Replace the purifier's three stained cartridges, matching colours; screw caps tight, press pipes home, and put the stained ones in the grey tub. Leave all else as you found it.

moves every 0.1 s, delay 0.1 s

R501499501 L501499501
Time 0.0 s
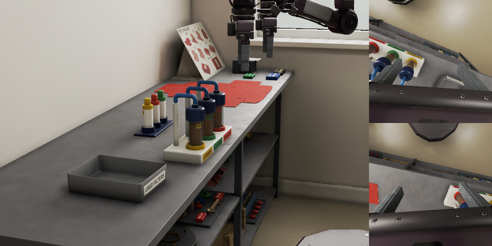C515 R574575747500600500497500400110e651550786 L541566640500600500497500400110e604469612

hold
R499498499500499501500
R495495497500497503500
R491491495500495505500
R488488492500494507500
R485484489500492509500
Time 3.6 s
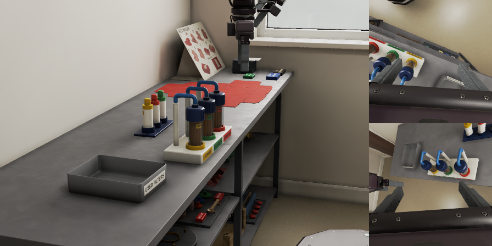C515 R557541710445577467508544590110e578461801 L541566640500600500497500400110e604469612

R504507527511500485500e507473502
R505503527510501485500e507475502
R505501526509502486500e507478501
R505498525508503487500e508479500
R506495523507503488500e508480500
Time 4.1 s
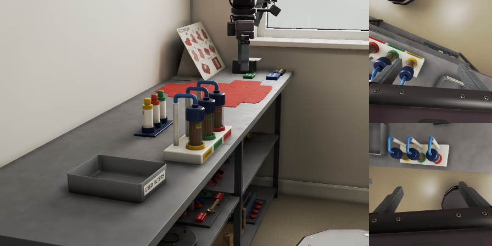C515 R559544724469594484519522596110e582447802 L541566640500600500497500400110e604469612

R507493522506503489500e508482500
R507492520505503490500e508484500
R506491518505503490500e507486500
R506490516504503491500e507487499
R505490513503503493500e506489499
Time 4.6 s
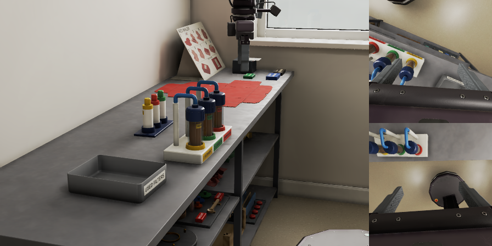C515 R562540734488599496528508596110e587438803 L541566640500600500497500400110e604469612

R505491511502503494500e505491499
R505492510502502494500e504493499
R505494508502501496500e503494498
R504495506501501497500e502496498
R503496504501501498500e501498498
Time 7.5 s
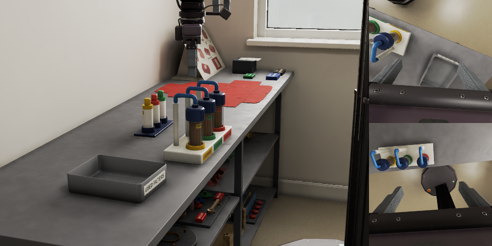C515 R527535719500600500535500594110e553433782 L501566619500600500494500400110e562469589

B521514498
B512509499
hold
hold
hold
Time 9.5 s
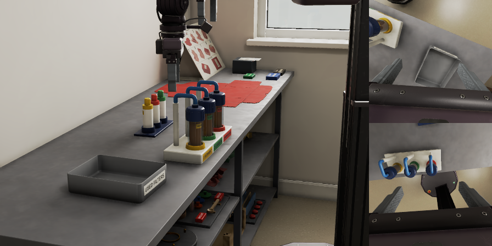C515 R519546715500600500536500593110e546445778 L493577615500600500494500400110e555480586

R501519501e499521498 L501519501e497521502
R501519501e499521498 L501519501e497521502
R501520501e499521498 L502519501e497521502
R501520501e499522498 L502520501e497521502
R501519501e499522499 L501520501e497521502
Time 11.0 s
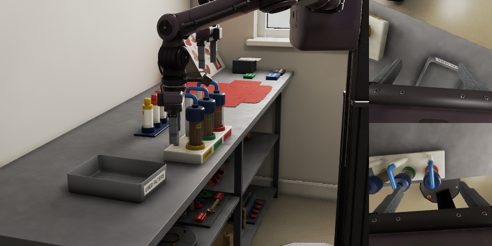C515 R520579715500600500536500593110e547477778 L493611615500600500494500400110e555514586

hold
hold
hold
hold
L501497501500504500460
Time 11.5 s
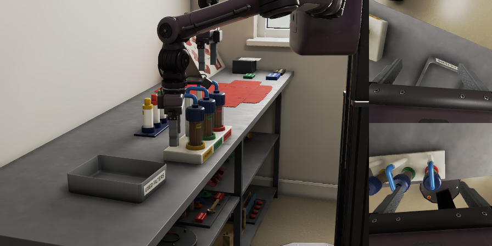C515 R519580715500600500536500593110e547478778 L493611615500600500494500400110e555514585

L502494501501510500460
L502489503502519500460
L502486504502526500500
L502485506502531500500e499490502
L503486509503533500460
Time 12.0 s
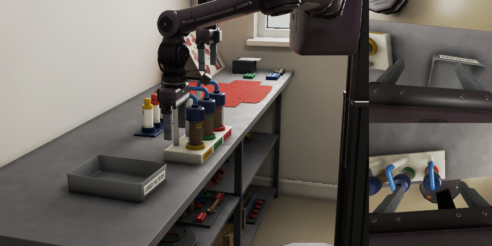C515 R519580715500600500536500593110e547478778 L493606617501600503456503410087e556511585

L503487511503533502460
L503488513503533504460
L503489515503533504460
L504491517503533504460
L504493519503533504460e498494502
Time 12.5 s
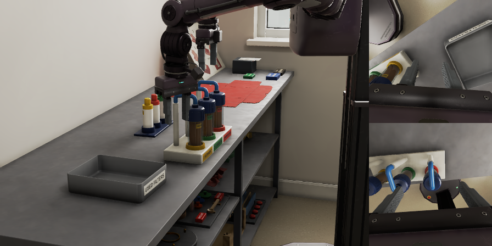C515 R519580715500600500536500593110e547478778 L495600624499600509411503455031e558509584

L504493520503533504469e497492503
L505493520503534504500
L505493520503533504500
L505493520503533504500
L505493519503533504500
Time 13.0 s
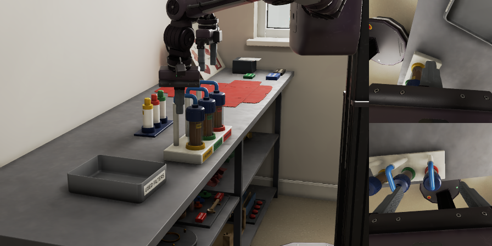C515 R519580715500600500536500593110e547478778 L497596635500599516402497517000e557506585

L505493519503533504500
L505493520503533504500e492492508
L505493520504534504500e491491509
L505493519504534504500e491492509
L505493519503533504500
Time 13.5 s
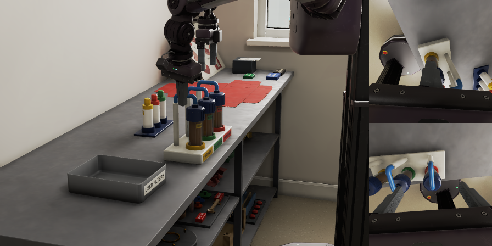C515 R519580715500600500536500593110e547478778 L499593645504598521432487572000e554502588

L506493520503533504500
L506493520504533505500
L505493519504532507500
L504492519504532509500
R502499501 L504492519505532510500e498492505
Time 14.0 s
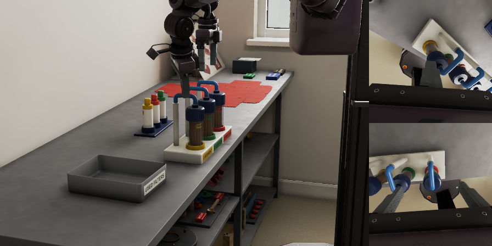C515 R519580715500600500536500593110e547478777 L501589655507597524490477597000e551499592

L504493520506532510500
L505493520506531510500
L504493520505531510500
L504493519505532510500
L505493520506532510500
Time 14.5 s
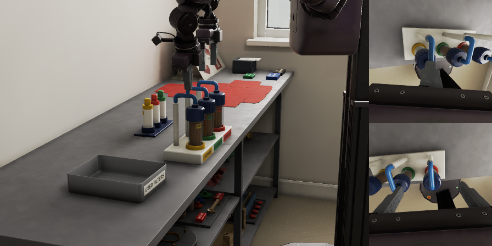C515 R520580715500600500536500593110e547478778 L503586666506595530551471581000e550496594

L505492520506531510500e496492508
L505492520505531510500e494496508
L505493519505532510500e493503506
L506494519505532509500
L505493519506532510500
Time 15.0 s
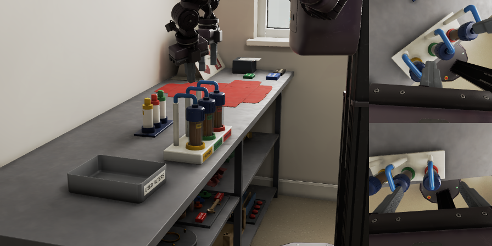C515 R520580715500600500536500593110e547478778 L506582676509593536592479533000e548495597

L505492520506532510500
L506492519505531510500
L505493518505530510500
L505494517505527508500
L504496512504520506500
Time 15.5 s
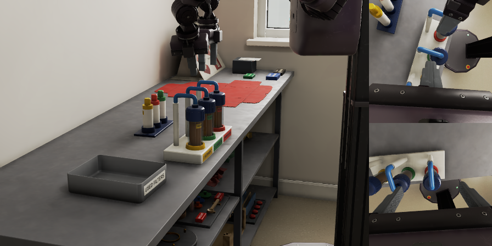C515 R520580715500600500536500593110e547478778 L508579686514591539597496475000e545491602

L503497507502513504500
L502498503
hold
L501499501500500500500
hold
R501501501500500500460 L501500501
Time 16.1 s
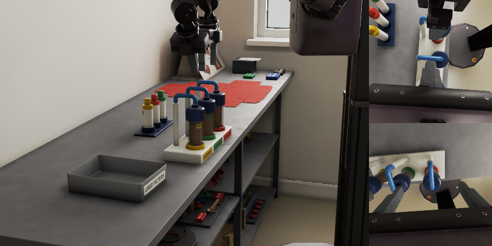C515 R520580715500600500536500593110e547478778 L508578688516591539593500464000e544490604

R501505501500500500460 L502505502
R501511502500500500460 L503510503e496501503
R501520502 L504517505
R501527502 L504522507501500501500
R501528502499500501460 L503522506
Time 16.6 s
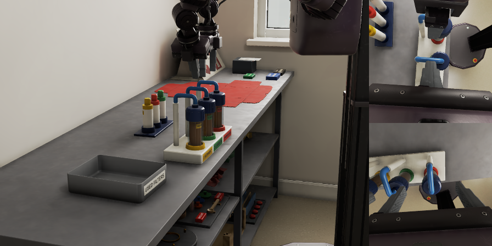C515 R519589716501600500536499593083e544482777 L509585690515591540593500464000e542493605

R501525501499500501460 L503519504
R502518500500500500467 L503515503
R502511501 L502512502
R502505501 L502512501
R500502501 L502515502
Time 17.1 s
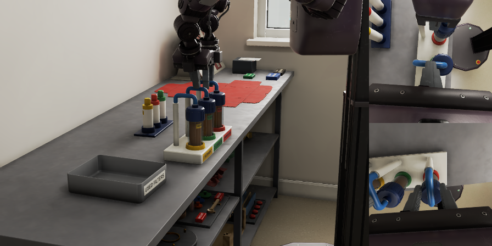C515 R520598716500600500536500593035e541488775 L510591691514590541593501464000e540496606

hold
L502516502
hold
R500499502499500500465
hold
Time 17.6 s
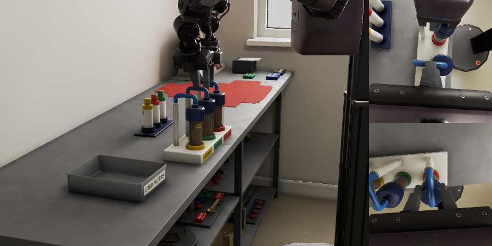C515 R520598716500600500536500593035e541488776 L510591691515590541593501464000e540496606

R499500501500500500500
hold
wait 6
R498500502
hold
hold
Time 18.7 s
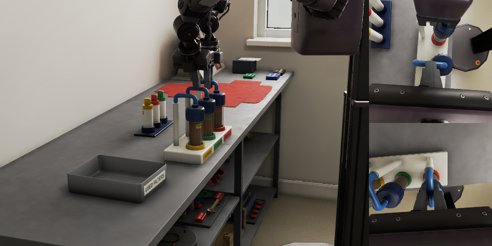C515 R520598716500600500536500593011e541488776 L510591691515590541593501464000e540496606

R498495502
R498490502
R498483502
R498476501
R499481502e507487501
R498482504 L502515502
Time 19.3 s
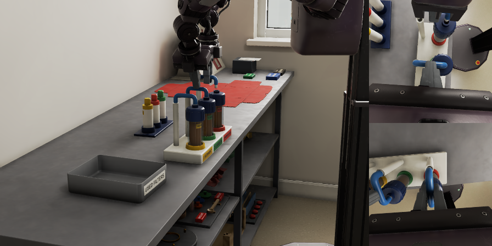C515 R520591716500600500536500593011e543484777 L510591691515590541593501464000e540496606

R495477513 L502510502
R492473525 L502503502498500500540
R488479538 L502490502497501501540
R486488547 L504478504495502503540
R486492550 L512476513489504506540
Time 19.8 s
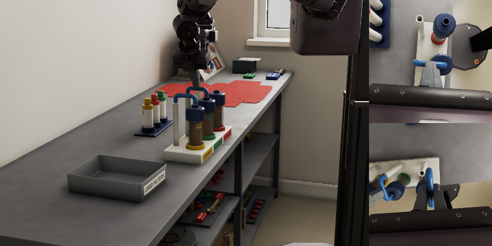C515 R514580729500600500536500593011e552479789 L509588691515591538593500462000e540493608

R487492549e514505528 L521485523484506509540
R485492550e513507525 L525500531484507509540e486477555
R484494551e513506522 L526512534485507507534
R483494550e510511521 L524516532487506506500
R483493548 L521515528489505505500
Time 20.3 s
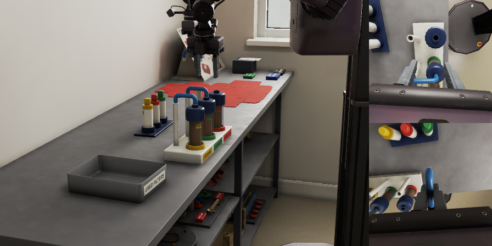C515 R506576757500600499536501593011e561482804 L521587706505599511588501452065e535483636

R484493547 L516510519492503504500
R485492547 L511506510496502502500
R485492547 L506502503499501501500
R485493546
R485494543 L501500499500500500500
